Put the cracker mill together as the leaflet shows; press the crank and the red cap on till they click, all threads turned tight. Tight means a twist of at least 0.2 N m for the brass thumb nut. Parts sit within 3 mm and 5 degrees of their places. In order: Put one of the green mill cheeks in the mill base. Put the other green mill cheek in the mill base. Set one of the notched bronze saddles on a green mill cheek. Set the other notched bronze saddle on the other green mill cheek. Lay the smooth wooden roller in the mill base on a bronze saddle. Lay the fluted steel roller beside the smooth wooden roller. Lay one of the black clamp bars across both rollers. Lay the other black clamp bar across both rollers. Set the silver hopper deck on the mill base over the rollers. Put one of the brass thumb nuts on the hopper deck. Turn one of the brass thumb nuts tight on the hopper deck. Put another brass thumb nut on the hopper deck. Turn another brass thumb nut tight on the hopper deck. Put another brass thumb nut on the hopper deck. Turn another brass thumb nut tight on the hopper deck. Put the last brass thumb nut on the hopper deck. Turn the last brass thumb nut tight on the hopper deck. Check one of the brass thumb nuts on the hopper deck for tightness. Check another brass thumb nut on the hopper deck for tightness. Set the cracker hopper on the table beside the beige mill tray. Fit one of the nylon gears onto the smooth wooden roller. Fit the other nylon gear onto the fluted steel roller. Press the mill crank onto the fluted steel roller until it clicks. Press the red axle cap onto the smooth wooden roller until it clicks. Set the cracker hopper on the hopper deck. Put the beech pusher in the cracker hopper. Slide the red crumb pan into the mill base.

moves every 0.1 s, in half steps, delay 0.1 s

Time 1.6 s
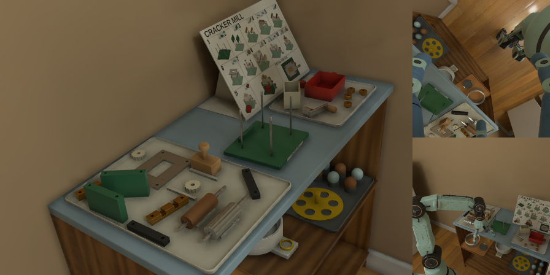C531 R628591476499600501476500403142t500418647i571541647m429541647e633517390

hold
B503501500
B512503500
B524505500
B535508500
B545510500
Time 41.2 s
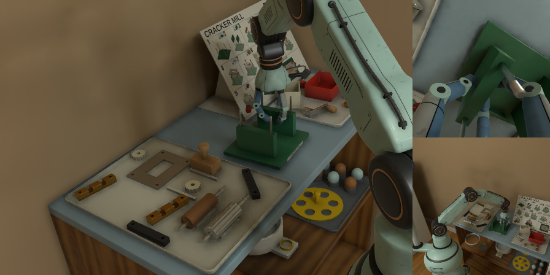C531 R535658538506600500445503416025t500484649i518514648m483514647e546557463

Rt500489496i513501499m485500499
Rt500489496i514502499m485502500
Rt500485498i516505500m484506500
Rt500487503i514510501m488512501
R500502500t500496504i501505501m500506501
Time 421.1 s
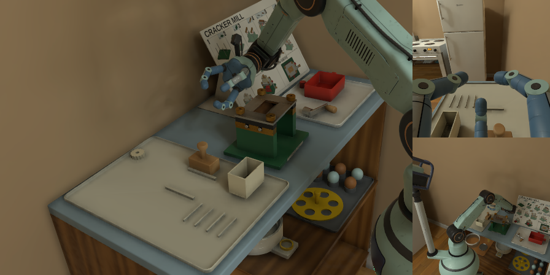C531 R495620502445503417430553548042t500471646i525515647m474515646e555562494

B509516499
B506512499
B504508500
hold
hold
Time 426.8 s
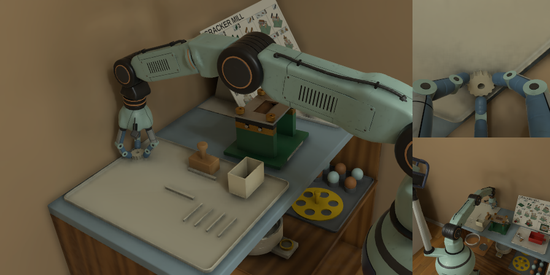C531 R437669523486599507410485540031t500475646i520512645m480511645e514590470

R511502496497500493500t500498501i503502501m497502501
R515506492497500493500i507503503m494504503
R520506491495500491500t500495502i508503503m493504503
R522508490496500489500t500498501i507502503m493502503
R522510490496500489500i501500500
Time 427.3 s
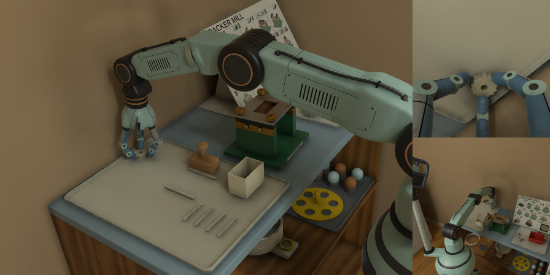C531 R441669522492600504409491540038t500473647i525514647m479516646e515588470

R524512490494500489500t500501500i499499500m494499503
R522514491494500489500i498499499
R517516493495500491500m495497503
R511518494495502493500
Rm494495503
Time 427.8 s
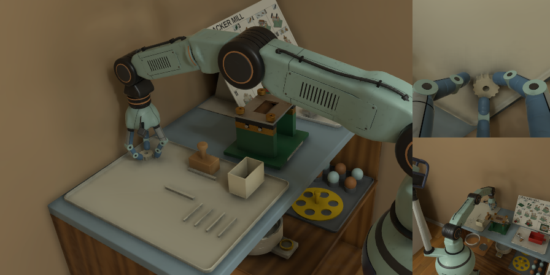C531 R445669520499600502408498540038t500474647i523513647m479517646e515588469

hold
Rm494494503
Rm493493503
R507518497t500495500i504503500m488496503
R505512497m487497502
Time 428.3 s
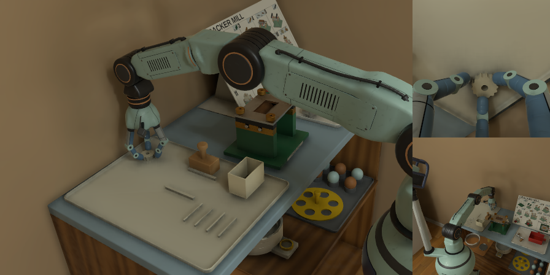C531 R446670519500600502409499540040t500473647i524514647m473513648e515588469

R500494500m494501500
R500480500498502500500m499503499
R500470502500504502500m504503499
R498468502502512502500m504502499
R497468504501518504500m503501499
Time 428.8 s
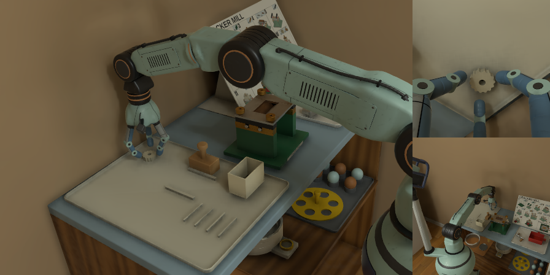C531 R446664520499600501411499545048t500469647i527516647m471515647e515586469

R495478505499520506500
R495486505501520506500
R497498504502516502500
R498504502500510502500
hold
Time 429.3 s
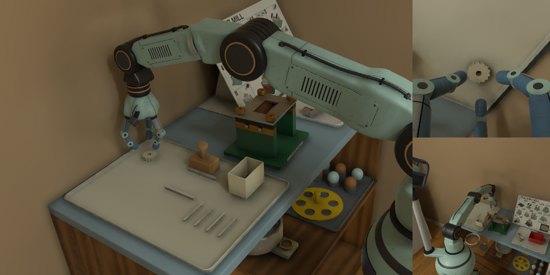C531 R445662521495600502419495558047t500469647i527516647m472515647e516583469

hold
hold
R500506498500502498500
R502514498499504496500
R503524496497504493500
R502528498497504493500
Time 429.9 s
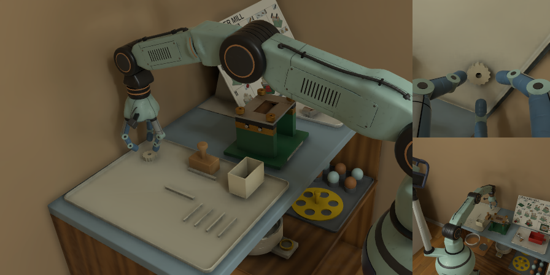C531 R445664521497600501420497560047t500469647i527516647m472515647e515587470

R502532498499504496500
R502528500
R502520500
R500512500
hold
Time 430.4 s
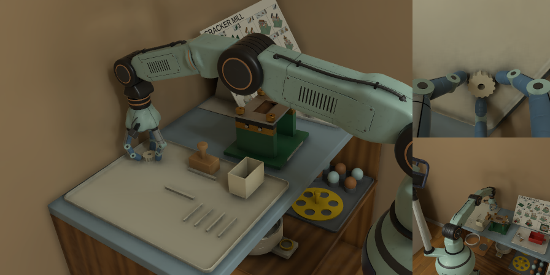C531 R445671520500600500421500562047t500469647i527516646m472515647e514591470

hold
Rt500506500i496498500m505498500
hold
Rt500506500
Rt500506500i496497500m504497500
Rt500506500m504497500
